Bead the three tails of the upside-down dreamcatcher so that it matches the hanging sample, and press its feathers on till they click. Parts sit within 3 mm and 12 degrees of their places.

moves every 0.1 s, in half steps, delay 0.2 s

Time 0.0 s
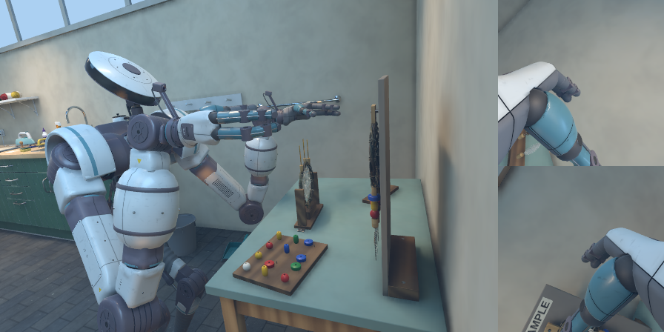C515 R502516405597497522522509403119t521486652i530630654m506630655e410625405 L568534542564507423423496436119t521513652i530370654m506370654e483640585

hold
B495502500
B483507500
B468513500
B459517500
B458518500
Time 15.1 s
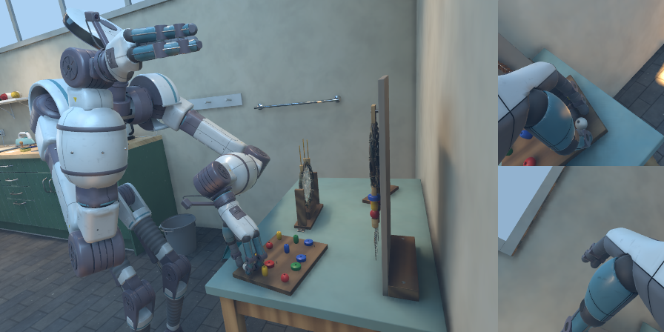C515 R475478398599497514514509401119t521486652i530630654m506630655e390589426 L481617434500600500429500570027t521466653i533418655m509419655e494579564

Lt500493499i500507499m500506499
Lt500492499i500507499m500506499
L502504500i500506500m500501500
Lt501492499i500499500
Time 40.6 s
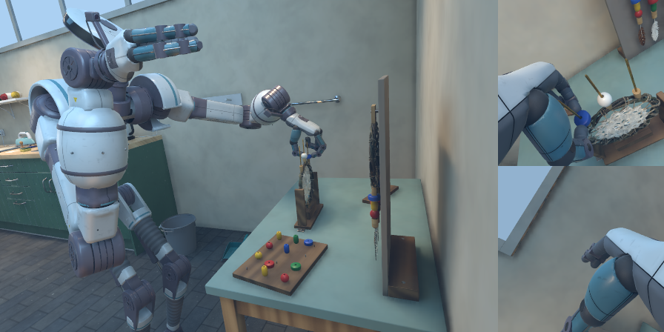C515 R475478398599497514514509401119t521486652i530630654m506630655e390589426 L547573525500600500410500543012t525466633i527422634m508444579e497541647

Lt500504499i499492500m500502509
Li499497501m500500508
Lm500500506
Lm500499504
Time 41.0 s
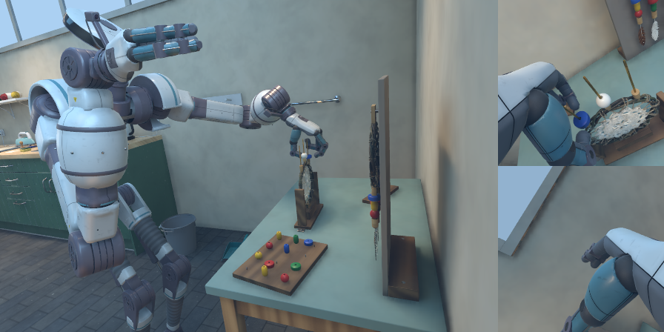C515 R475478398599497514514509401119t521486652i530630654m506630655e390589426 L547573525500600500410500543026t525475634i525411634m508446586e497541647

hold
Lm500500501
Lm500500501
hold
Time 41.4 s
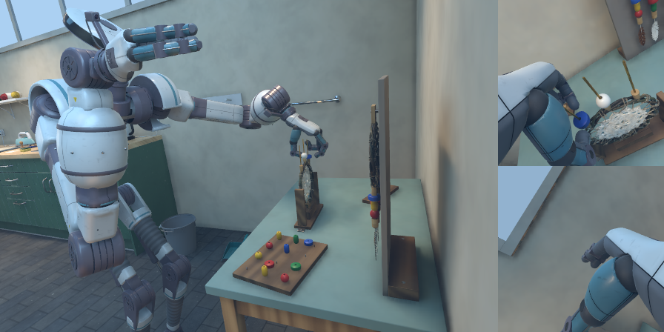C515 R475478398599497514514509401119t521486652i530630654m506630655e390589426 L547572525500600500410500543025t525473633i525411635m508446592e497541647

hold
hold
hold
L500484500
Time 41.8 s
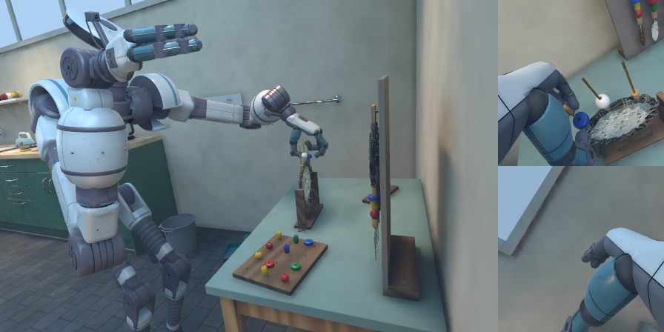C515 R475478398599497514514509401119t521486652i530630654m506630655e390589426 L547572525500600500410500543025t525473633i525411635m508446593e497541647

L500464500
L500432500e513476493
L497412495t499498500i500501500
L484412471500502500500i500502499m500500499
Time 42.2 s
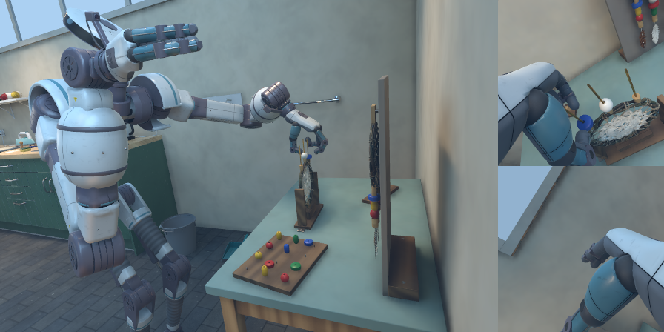C515 R475478398599497514514509401119t521486652i530630654m506630655e390589426 L547568525500600500410500543025t525473633i525411635m508446593e498540647

L469436442500506500500t500496499i501504498m500500497
L459462418500508500500t501500500i500501500m501500500
L452480407502508500500t501500500i500499501m500500501
L448492402502508500500t500501500e536522398
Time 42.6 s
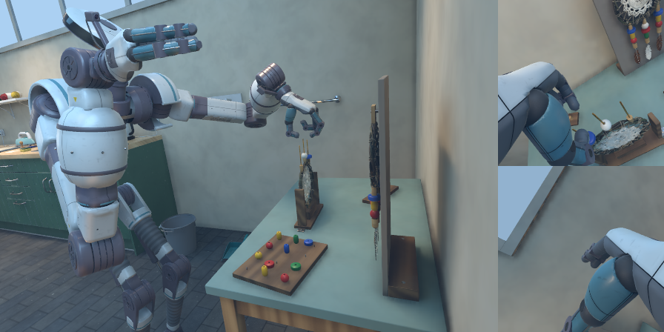C515 R475478398599497514514509401119t521486652i530630654m506630655e389589426 L542551517500600499411500545021t524471633i525414634m508446591e503538639

L448498402500508500500i500499500e530518400
L455516404500508500500e522524406
L462536406500508500500e511532415
L477562417500508500500e502538434
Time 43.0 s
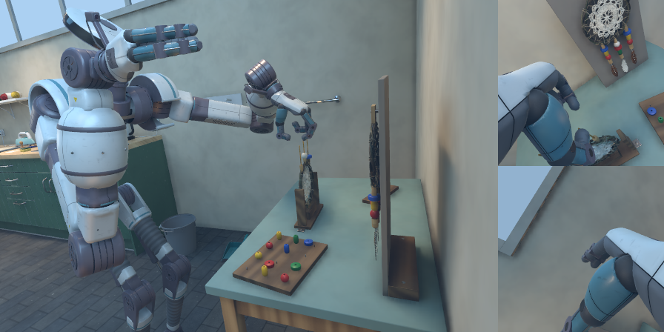C515 R475478398599497514514509401119t521486652i530630654m506630655e389589426 L532550497500600500413500550022t524471633i525413635m508446593e510543618

L488578429498510500500e493540456
L501594446498510500500
L508600457498508500500
L512606464498508500500
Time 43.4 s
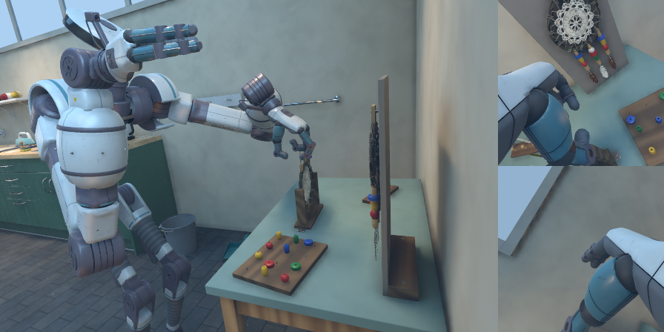C515 R475478397599497514514509401119t521486652i530630654m506630655e390589426 L527563480500600501417499556022t524471633i525412635m508446593e511550603

L514606466498508499500e481540497
L514606467500508498500e482536494
L514606466500508498500e481538490
L514606466498506500500e481540488
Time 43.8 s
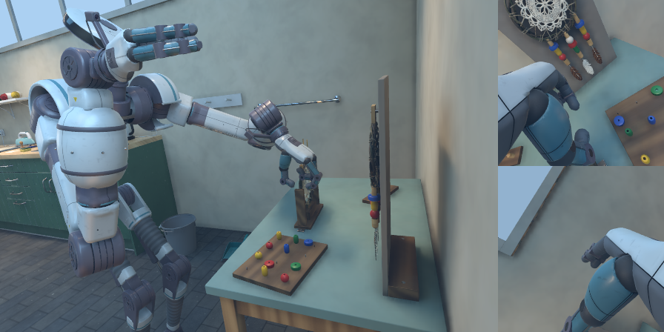C515 R475478398599497514514509401119t521486652i530630654m506630655e390589426 L530585472500600501420499560022t524471633i525412635m508446593e508559600

L515598469498506499500e481536488
L511576479498506499500e483528492
L507550486e488518495
L505526495
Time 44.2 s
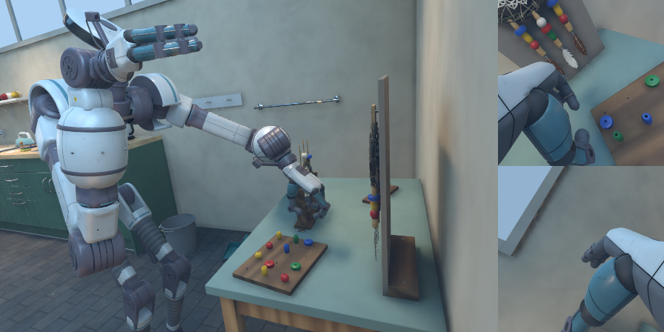C515 R475478398599497514514509401119t521486652i530630654m506630655e390589426 L532605464500600501423499564022t524471633i525412635m508446593e504566597

hold
hold
hold
L498500500500496500500
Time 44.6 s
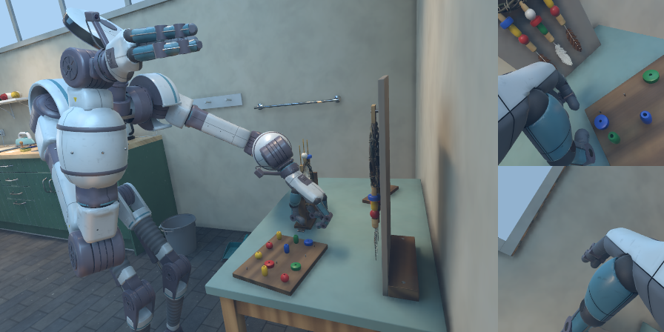C515 R475478398599497514514509401119t521486652i530630654m506630655e389589426 L533610463500600500424500565022t524471633i525412635m508446593e503569596

L498500500500488500500
L496500499500478500500
L494502500500470500500
L492504500500466500500
L492504500500464500500
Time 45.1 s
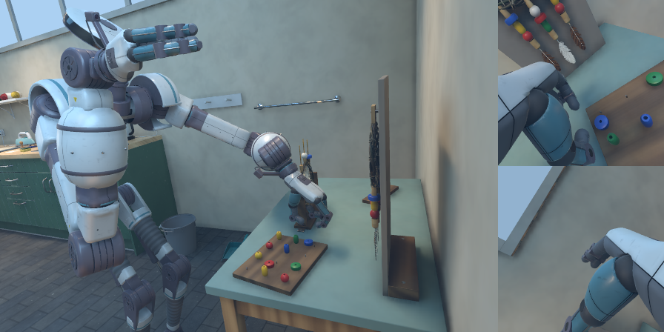C515 R475478398599497514514509401119t521486652i530630654m506630655e389589426 L532610463500600500417500556022t524471633i525412635m508446593e501571593

L492504500502464500500
L492504500502464500500e493514465
L492502500502464500500e493512463
L492502500502464500500e490514461
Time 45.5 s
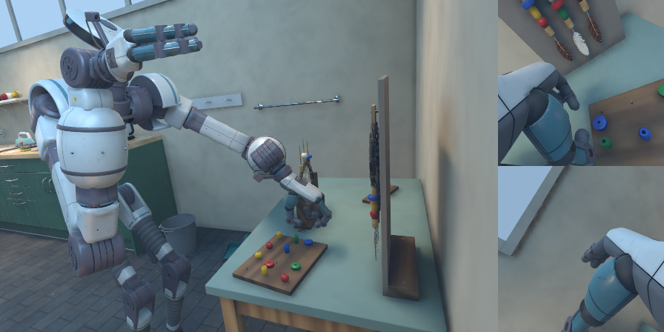C515 R475478398599497514514509401119t521486652i530630654m506630655e389589426 L531611463500600499407500536022t524471633i525412635m508446593e499575588

L492502500502464500500e488516460
L492504500502462500500e485516458
L492502500502462500500e485514458
L491502498502464500500
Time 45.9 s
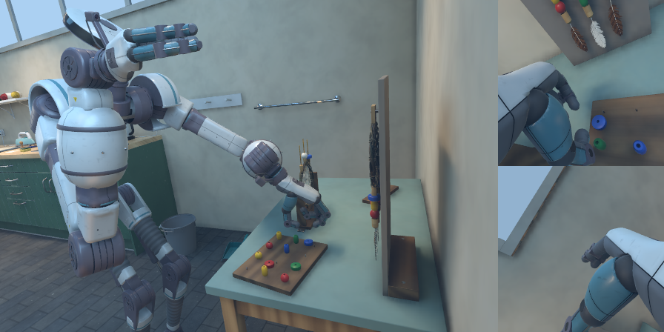C515 R475478398599497514514509401119t521486652i530630654m506630655e390589426 L529611464500600499401500511022t524471633i525412635m508446593e497578581

L492504500502466500500
L492504500502468500500
L494504500502474500500
L496502499502482500500
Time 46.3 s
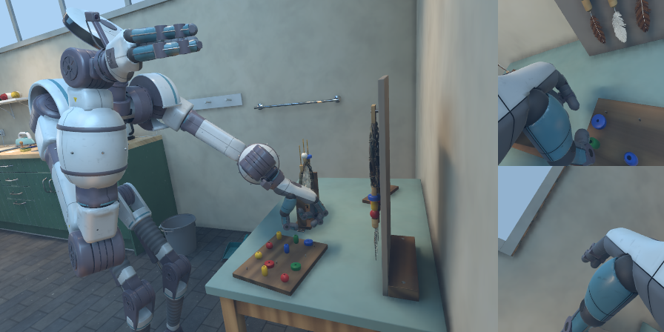C515 R475478398599497514514509401119t521486652i530630654m506630655e389589426 L528612464500600499401500484022t524471633i525412635m508446593e494581573

hold
hold
hold
L504512493
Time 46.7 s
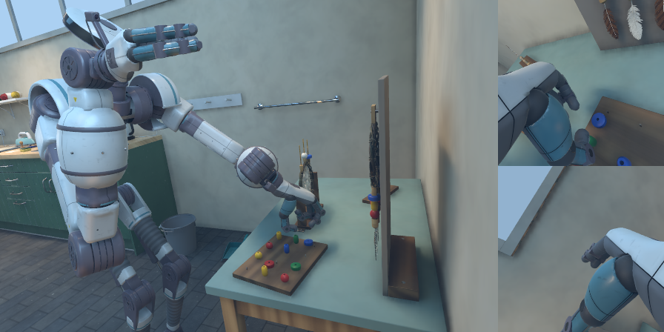C515 R475478398599497514514509401119t521486652i530630654m506630655e389589426 L526612464500600500404500471022t524471633i525412635m508446593e492583568

L510524483
L511536479
L511538479e495504489
L507538486e497504495
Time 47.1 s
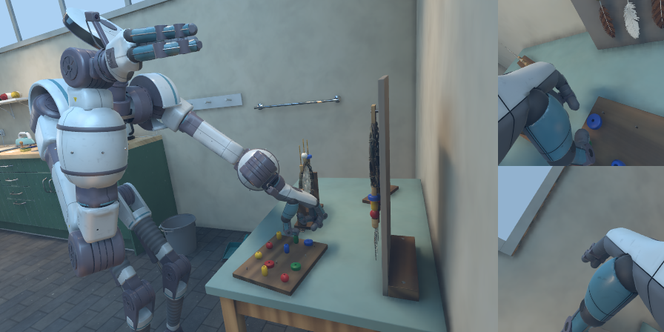C515 R475478398599497514514509401119t521486652i530630654m506630655e389589426 L528615461500600500404500471022t524471633i525412635m508446593e491583567

L503528495
L500516500498500499500
hold
hold
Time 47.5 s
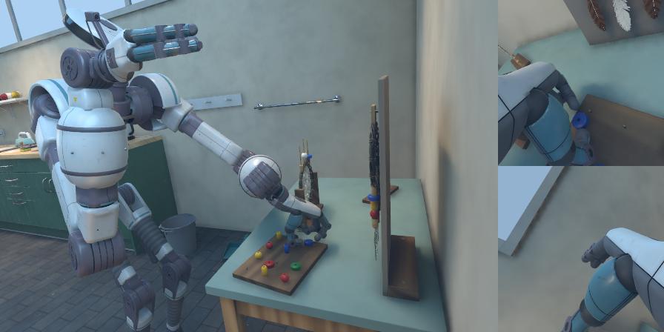C515 R475478398599497514514509401119t521486652i530630654m506630655e390589426 L529622459500600501404500471022t524471633i525412635m508446593e490584565

hold
L500502498
L500504498
L500504498
L500506498t500499500i500501500
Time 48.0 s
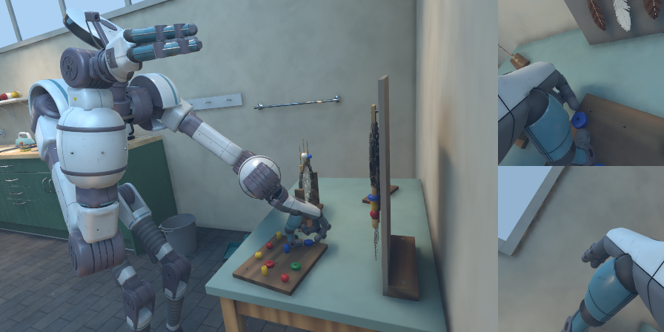C515 R475478398599497514514509401119t521486652i530630654m506630655e390589426 L529622459500600500404500471022t524471633i525412635m508446593e490585565

Lt500496501i500504501
hold
Lt500496500i501504501
L498504499t500497500i501504501
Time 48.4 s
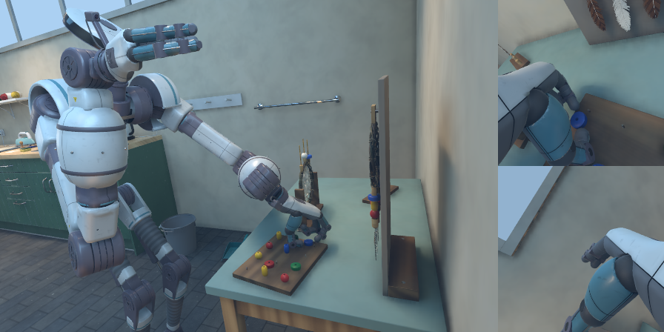C515 R475478398599497514514509401119t521486652i530630654m506630655e389589426 L529623459501600499404501471019t524469633i525414635m508446593e490585565

Li501504501
Lt500498500i500504501
Lt500498500i500505501
Lt500497500
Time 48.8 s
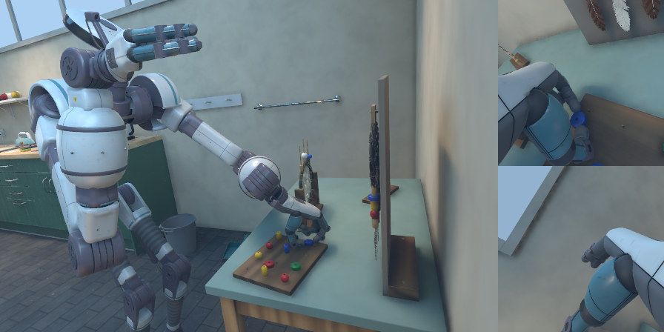C515 R475478398599497514514509401119t521486652i530630654m506630655e389589426 L529623459501600499404501471013t524466634i526419635m508446593e490585565

Lt500501500i499500500
L498504500t500500499i500501499m500500499
Lt500497498i501503498m500500496
Lt500495498i501505499
L500502500m500500496
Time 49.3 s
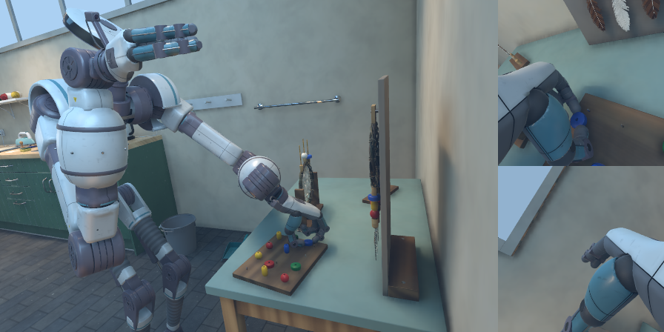C515 R475478398599497514514509401119t521486652i530630654m506630655e389589426 L529623459501600499404500471011t524465633i526421635m508446592e490585565

Lt500495499i500505499m500500496
Lm500500496
Lm500500496
L500498500t501494498m500500496
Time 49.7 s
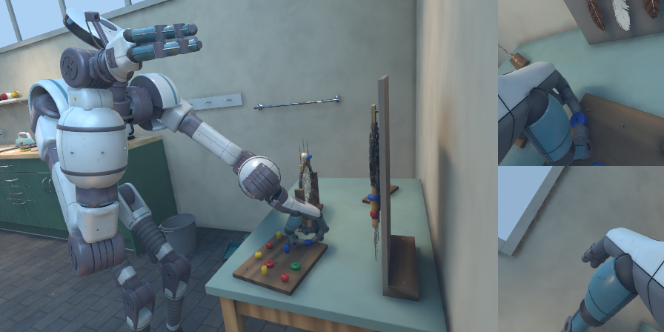C515 R475478398599497514514509401119t521486652i530630654m506630655e390589426 L529623459500600499404500471010t524464633i526423635m508445587e490585565

L500488500m500500496
L500472500
L500456502t501495498i501505498m500499497
L502446508
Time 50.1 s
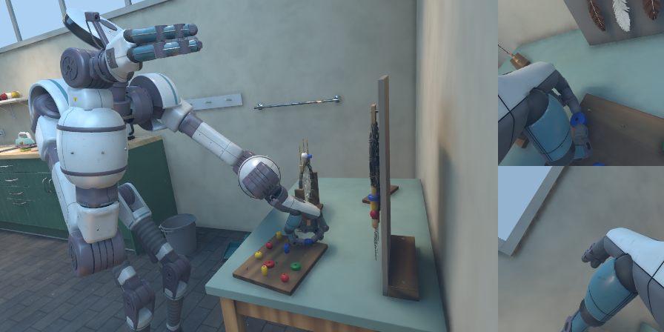C515 R475478398599497514514509401119t521486652i530630654m506630655e390589426 L529620459500600499404500471009t524463633i526423635m508445581e490584565

L502440516502506501500
L504436526500514502500e528474530
L508428539500520500500e535468549
L510418549500524500500e536464561
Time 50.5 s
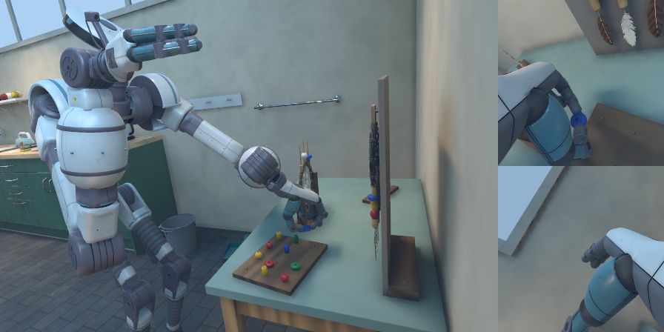C515 R475478398599497514514509401119t521486652i530630654m506630655e389589426 L529610461500600500403500474010t524463633i526423635m508444579e492582565

L509412553500526500500e532462562
L509408553500526502500e532460562
L509410553500524502500e529458559
L511412553500524502500e527458559
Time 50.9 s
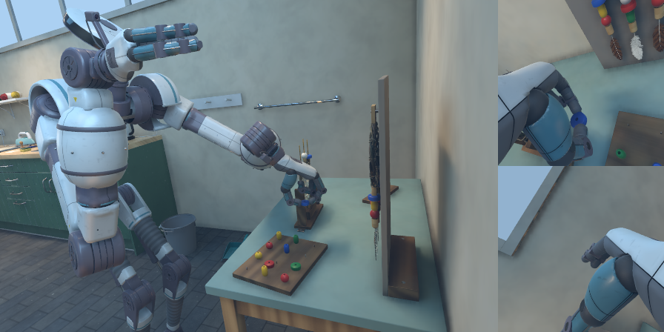C515 R475478398599497514514509401119t521486652i530630654m506630655e390589426 L531593471501600500400501491010t524463633i526423635m508444579e499575577

L511410553500526500500e525456558
L511410553500526502500e522456556
L509410553500524502500e520454555
L511412553500524502500
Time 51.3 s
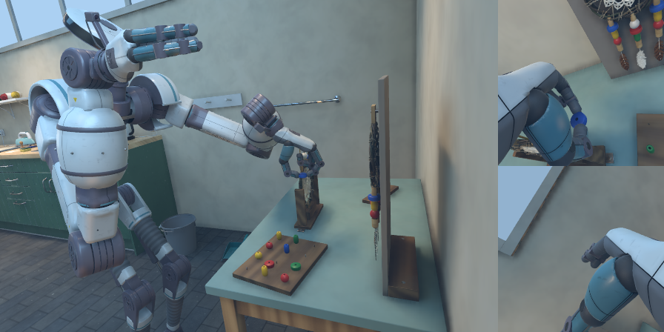C515 R475478398599497514514509401119t521486652i530630654m506630655e389589426 L533574482501600500400501509010t524463633i526423635m508444579e505566590

L511414553500526500500e517448558
L509418553500526500500e521428573
L511438559500526502500e511432586
L512464563500524502500
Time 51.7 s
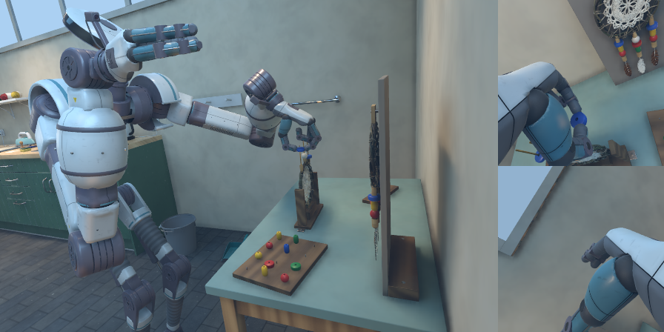C515 R475478398599497514514509401119t521486652i530630654m506630655e389589426 L535556493501600500404501527010t524463633i526423635m508444579e509556601

L512492555500518502500
L508508539500512502500
L504510517
hold
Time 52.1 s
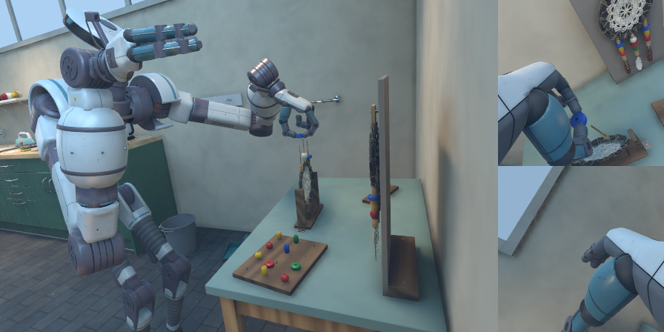C515 R475478398599497514514509401119t521486652i530630654m506630655e389589426 L537549505500600500409500542010t524463633i526423635m508444579e509546618

hold
L500500500
hold
L500504498
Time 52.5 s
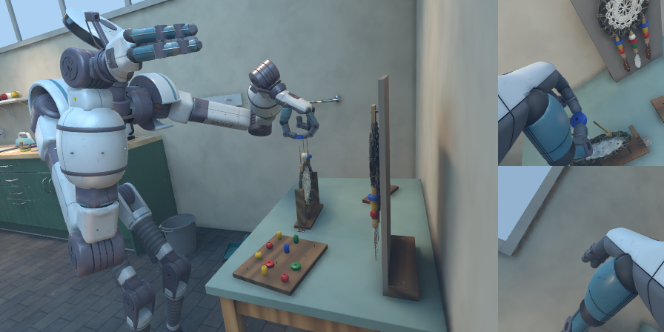C515 R475478397599497514514509401119t521486652i530630654m506630655e389589426 L538550506500600500410500543010t524463633i526423635m508444579e508546621

L496506493498500499500
L494508491
L494506491
L496506491
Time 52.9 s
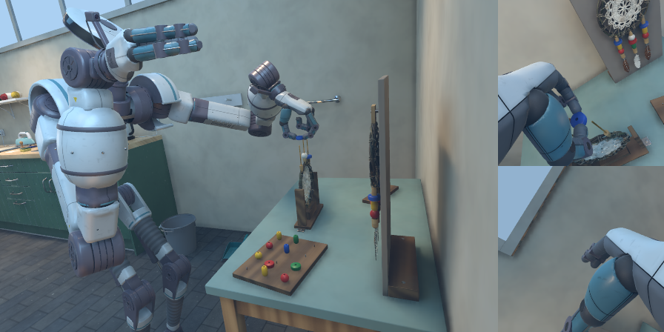C515 R475478398599497514514509401119t521486652i530630654m506630655e389589426 L537551505500600499410501543010t524463633i526423635m508444579e508547621

L496506491
L496508491
L494508493
L494508493500500498500
